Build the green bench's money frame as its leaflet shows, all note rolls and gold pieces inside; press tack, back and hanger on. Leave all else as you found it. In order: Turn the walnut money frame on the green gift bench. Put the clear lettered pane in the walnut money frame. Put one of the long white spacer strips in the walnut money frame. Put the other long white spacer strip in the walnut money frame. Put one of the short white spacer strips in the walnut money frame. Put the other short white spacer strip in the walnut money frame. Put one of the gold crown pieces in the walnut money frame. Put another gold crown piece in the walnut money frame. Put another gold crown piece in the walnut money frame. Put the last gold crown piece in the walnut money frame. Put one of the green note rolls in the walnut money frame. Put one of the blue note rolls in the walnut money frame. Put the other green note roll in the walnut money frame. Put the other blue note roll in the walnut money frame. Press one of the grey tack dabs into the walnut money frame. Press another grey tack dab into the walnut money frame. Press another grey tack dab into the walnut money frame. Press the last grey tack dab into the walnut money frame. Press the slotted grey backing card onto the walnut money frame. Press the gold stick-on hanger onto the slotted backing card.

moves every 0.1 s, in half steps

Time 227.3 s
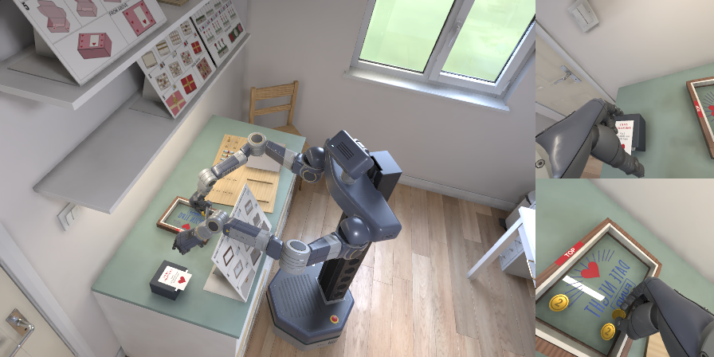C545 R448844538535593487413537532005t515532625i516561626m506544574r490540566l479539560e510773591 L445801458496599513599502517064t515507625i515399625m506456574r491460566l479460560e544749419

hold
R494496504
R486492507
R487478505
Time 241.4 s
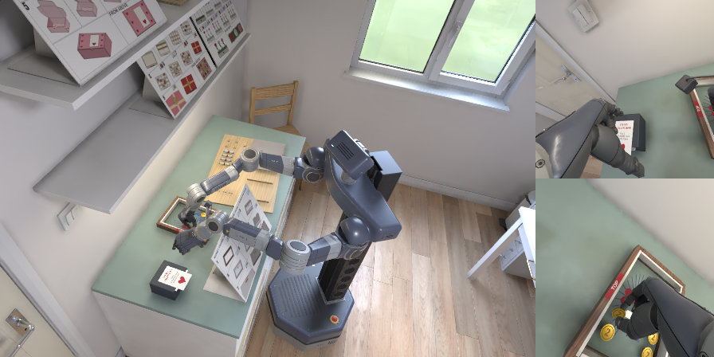C545 R439844513535593487413537532005t515533624i516561625m507543574r490541564l478539558e503776565 L445801457496599513599502517064t515507625i515399625m506456574r491460566l479460560e544749418

hold
Rr500499501
Rl501500501
hold
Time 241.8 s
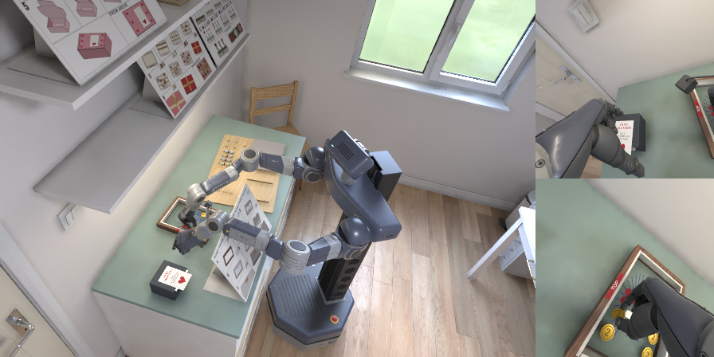C545 R439844513535593487413537532005t515533624i515561626m507543574r490540566l478539559e503776565 L445801457496599513599502517064t515507625i515399625m506456574r491460566l479460560e544749418

hold
hold
hold
hold
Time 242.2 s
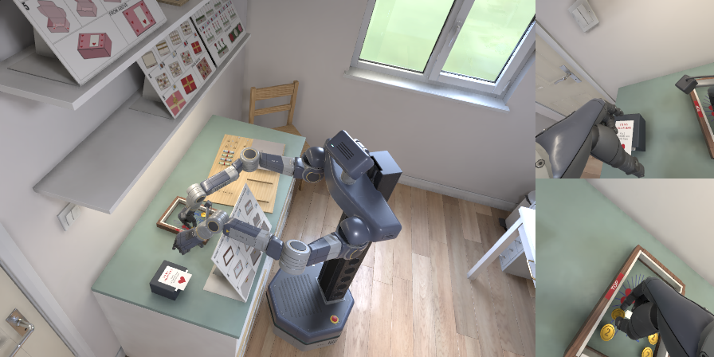C545 R439844513535593487413537532005t515533624i515561626m507543574r490540566l479539560e503776565 L445801457496599513599502517064t515507625i515399625m506456574r491460566l479460560e544749418

hold
hold
L502498501
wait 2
R494496504 L504500502
